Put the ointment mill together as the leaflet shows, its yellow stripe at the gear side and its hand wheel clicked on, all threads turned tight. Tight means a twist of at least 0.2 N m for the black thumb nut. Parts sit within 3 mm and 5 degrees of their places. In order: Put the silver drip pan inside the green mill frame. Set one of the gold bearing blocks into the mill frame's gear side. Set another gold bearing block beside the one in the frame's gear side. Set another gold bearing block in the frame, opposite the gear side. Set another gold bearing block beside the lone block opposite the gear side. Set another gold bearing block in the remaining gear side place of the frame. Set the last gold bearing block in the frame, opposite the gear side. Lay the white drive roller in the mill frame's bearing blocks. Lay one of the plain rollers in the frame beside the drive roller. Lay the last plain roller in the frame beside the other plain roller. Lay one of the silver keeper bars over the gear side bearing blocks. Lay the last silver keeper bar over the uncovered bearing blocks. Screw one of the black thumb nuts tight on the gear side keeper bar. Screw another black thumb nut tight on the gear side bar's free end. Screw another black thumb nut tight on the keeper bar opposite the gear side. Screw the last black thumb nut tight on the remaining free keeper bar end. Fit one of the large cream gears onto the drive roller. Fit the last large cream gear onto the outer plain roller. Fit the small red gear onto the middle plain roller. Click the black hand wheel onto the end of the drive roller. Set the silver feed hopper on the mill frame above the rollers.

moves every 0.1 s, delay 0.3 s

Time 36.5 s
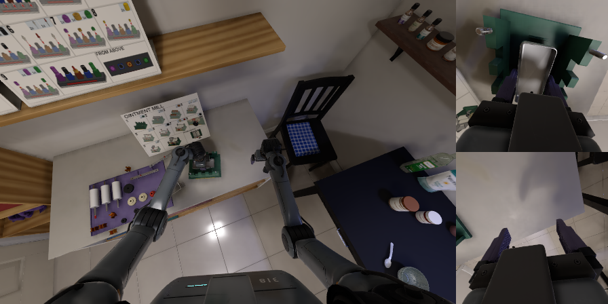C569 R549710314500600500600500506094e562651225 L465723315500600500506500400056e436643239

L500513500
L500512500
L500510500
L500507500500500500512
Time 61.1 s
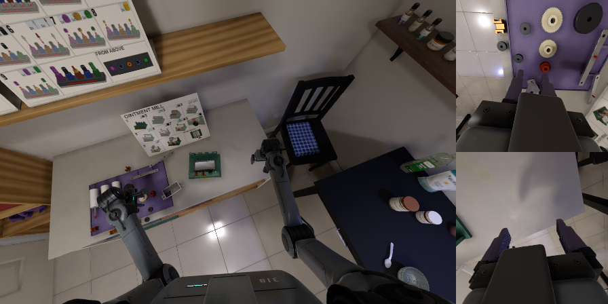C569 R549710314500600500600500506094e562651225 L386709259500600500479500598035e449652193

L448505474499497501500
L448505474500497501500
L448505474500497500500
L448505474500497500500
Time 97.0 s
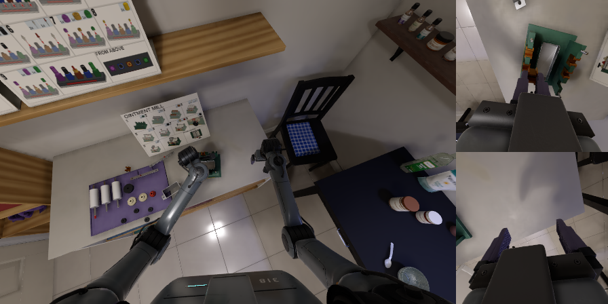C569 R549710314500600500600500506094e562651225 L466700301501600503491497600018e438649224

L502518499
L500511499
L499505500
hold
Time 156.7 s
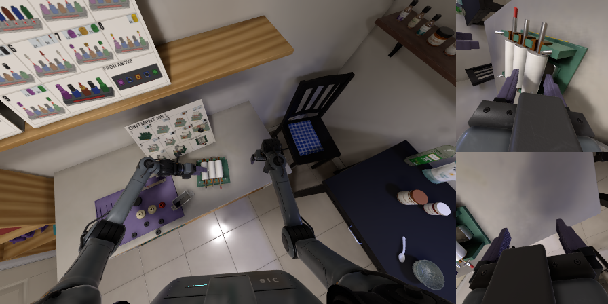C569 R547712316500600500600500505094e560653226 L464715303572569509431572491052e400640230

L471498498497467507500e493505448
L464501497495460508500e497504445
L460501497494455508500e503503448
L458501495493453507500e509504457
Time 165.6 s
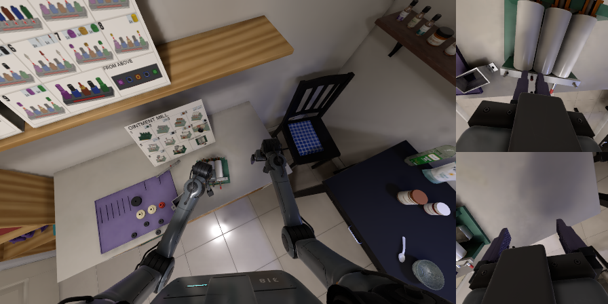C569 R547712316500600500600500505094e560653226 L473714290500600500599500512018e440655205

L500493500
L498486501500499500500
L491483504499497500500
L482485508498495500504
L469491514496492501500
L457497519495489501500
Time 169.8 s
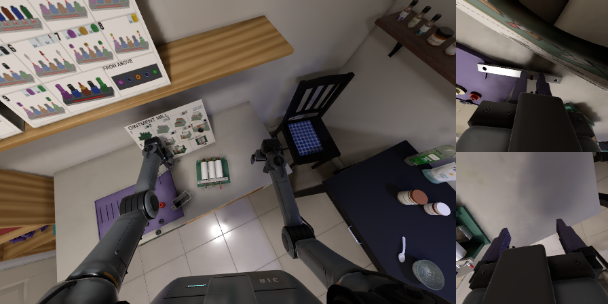C569 R547712316500600500600500505094e560653226 L410733317510596476575509565015e427637254

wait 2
L500493500
L500486501502500501500
L500479502507500503500
L500473503512500505500
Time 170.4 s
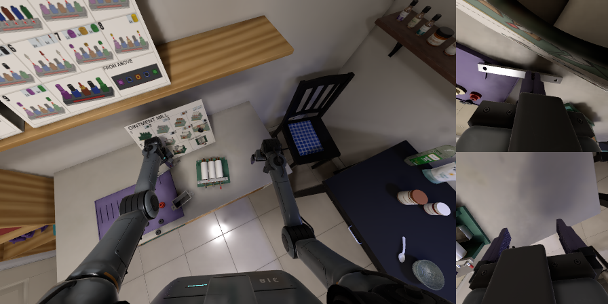C569 R547712316500600500600500505094e560653226 L410733317510596476575509565005e427637254

L503468503514504505500
L508462504513511504500
L512461504510521503500
L517464503505531501500
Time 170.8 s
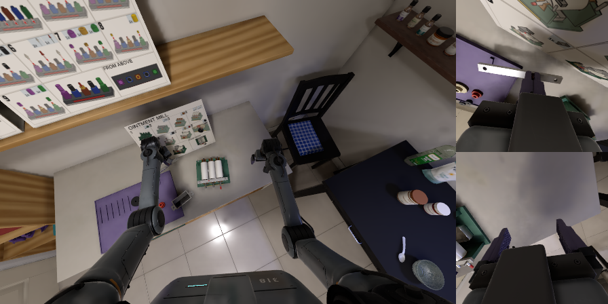C569 R547712316500600500600500505094e559653226 L410723318504599489575504566005e431645242

L520473502501537500500
L521483502500538500500
L521491501500538500500
L521496501500539500500
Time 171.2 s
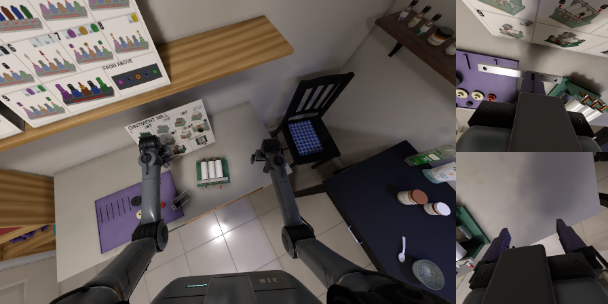C569 R547712316500600500600500505094e559653226 L417707319500600500594500534005e434650230

L520499501499539500500
L521499501499538500500
L521499501500538499500
L521499501500538499500
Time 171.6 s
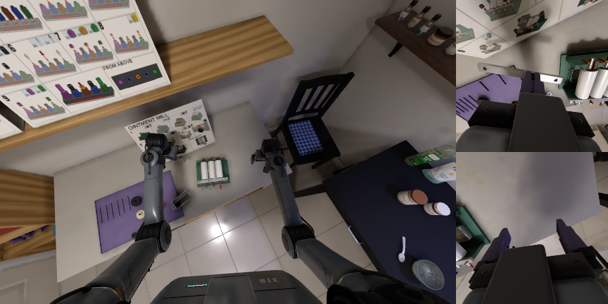C569 R547712316500600500600500505094e560653226 L426703319500600500597500475005e436650229

L520499501500538500500
L521499502500539500500
L521499501500539500500
L521499501500538500500
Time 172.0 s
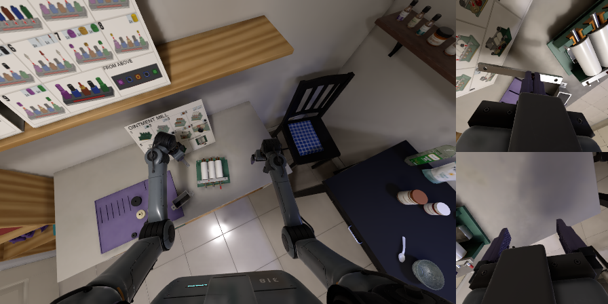C569 R547712316500600500600500505094e560653226 L435703319500600500567499426005e439650231

L520500501500538500500
L521499501500538500500
L521499501500538500500
L521499501500538499500
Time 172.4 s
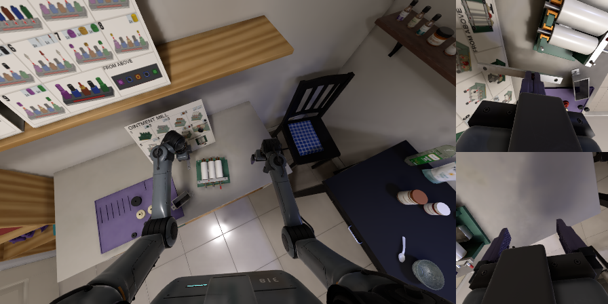C569 R547712316500600500600500505094e560653226 L444703319500600499513499401005e442649233

L520499501500538499500
L521499502500538500500
L521500501500538500500
L521499501500538500500
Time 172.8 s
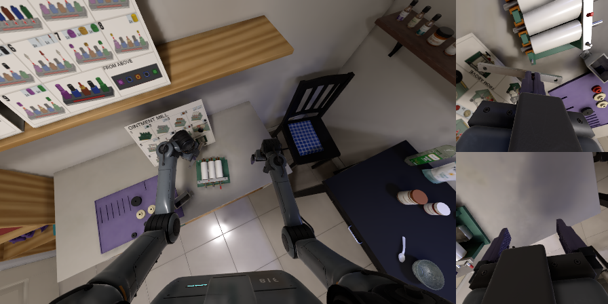C569 R547712316500600500600500505094e560653226 L454703320500600499456500410005e444647237

L520499501500538500500e503495508
L519499502500535499500e503497505
L516501500500529499500e502499503
L510505500500519500500e497500502
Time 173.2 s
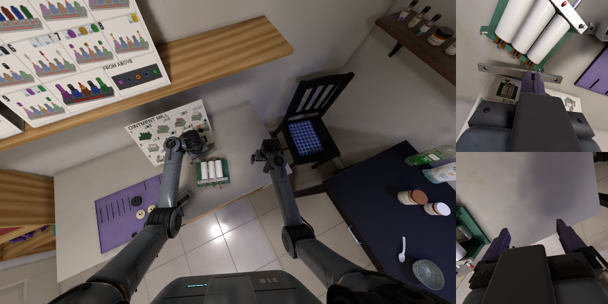C569 R547712316500600500600500505094e560653226 L463703320499600500413499451005e445645242

L504508501500509500500
L501508501500503499500
L500506500
L500503500
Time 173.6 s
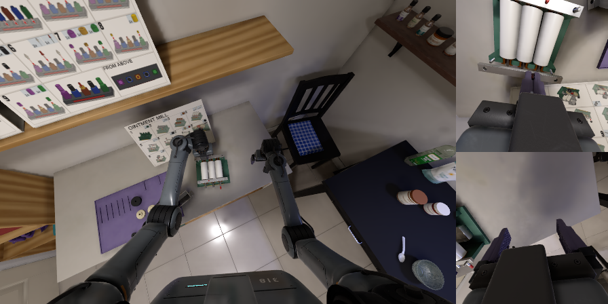C569 R547712316500600500600500505094e560653226 L469705320499600500401499486005e446644243

hold
hold
hold
L500503500498500500500
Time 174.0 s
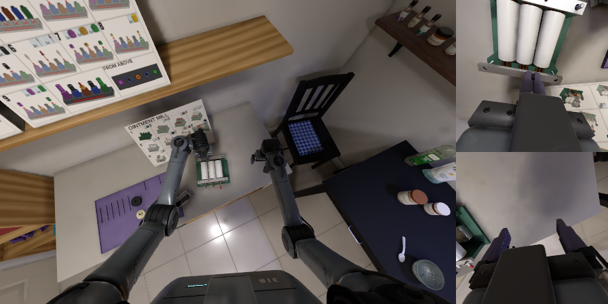C569 R547712316500600500600500505094e560653226 L469707320500600500401500487005e443644244

L500505500495500500500
L501506501
L501506501
L499505499
hold
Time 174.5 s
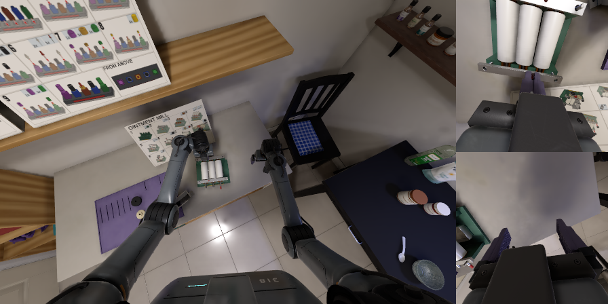C569 R547712316500600500600500505094e560653226 L469708320500600496401499487005e444643246

hold
hold
hold
L501503501
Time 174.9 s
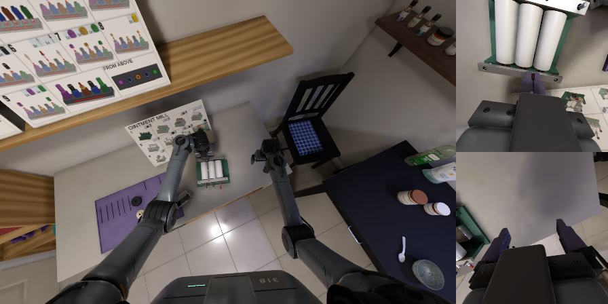C569 R547712316500600500600500505094e560653226 L469710320500600495401499487005e442642247

L501507501
L500509501
L500509500500500499513
L500505500
L500501501500500500500
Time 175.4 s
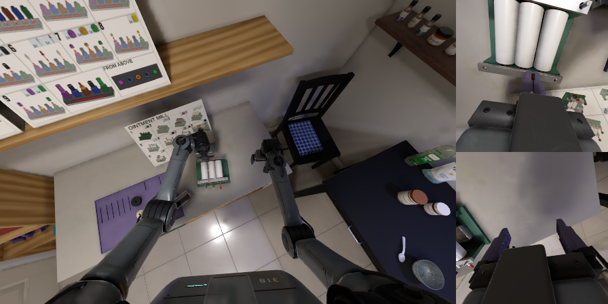C569 R547712316500600500600500505094e560653226 L469712320500600495401499487005e441642247

hold
hold
hold
hold
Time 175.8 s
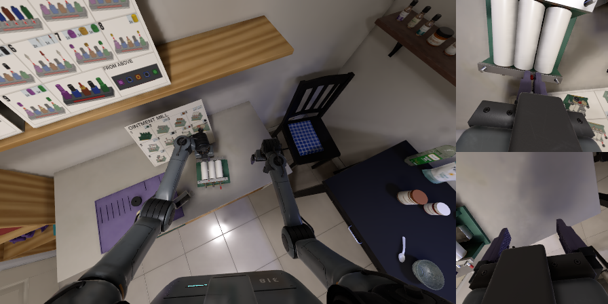C569 R547712316500600500600500505094e560653226 L469714321500600495401500487017e440641248

hold
L500492499
L499485499500498500500
L498486499500491500500
L495491499500482500524
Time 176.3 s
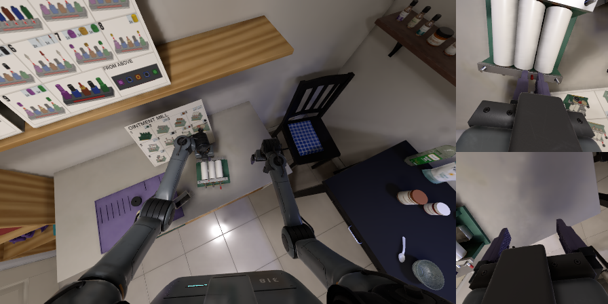C569 R547712316500600500600500505094e560653226 L469714321500600495401500487018e440641248

L492494497501471500500
L489496496501461501500
L486497494501454501500
L486497495501450501500
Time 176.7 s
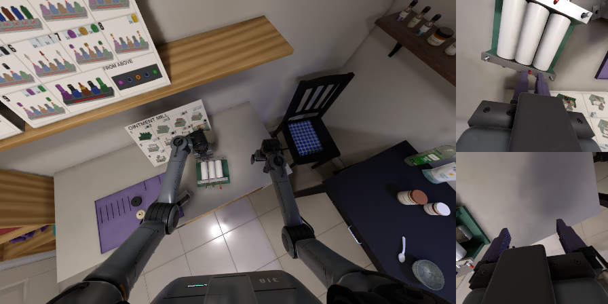C569 R547712316500600500600500505094e560653226 L468708320502600496405500468018e444643245

L485497495501449501500
L485496495500449501500
L485496494500450502500
L485497494500450502500
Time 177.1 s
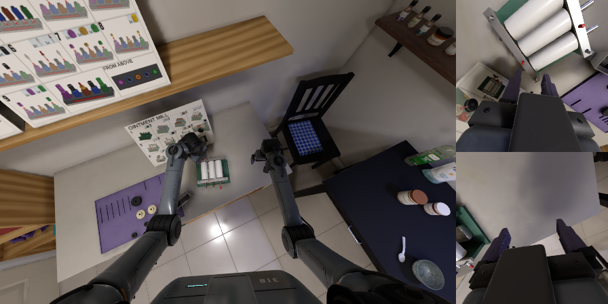C569 R547712316500600500600500505094e560653226 L462707318502600499450500414042e445648236

L480498493500450501500
L473498491500450501500
L461499486500453501500
L451501481500457501500
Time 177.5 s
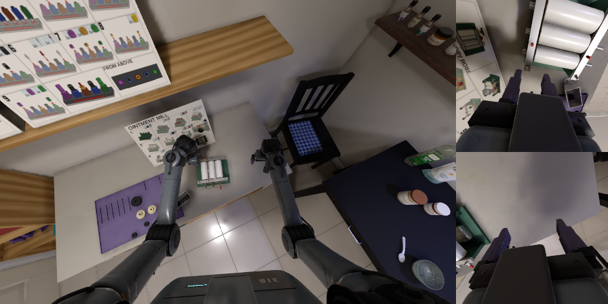C569 R547712316500600500600500505094e559653226 L455705315501600500524500403042e444651228

L445502479499460500500
L445502479500462500500
L446502478500463500500
L446503475500464501500
